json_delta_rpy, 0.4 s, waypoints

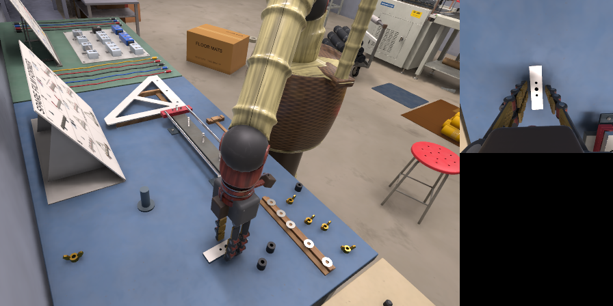R 499 538 27, 0 -1 -100, 22 -97 1, 42. Base. Camera 702 879 605, -36 -69 -63, -92 38 11

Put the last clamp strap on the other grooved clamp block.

{"arm": {"position": {"x": -0.4, "y": -0.4, "z": -5.6}, "rotation": {"roll": 0.6, "pitch": 0.1, "yaw": 0.0}, "grip": 0.13}, "base": {"forward": 0.0, "left": 0.1, "turn_left": 0.0}}
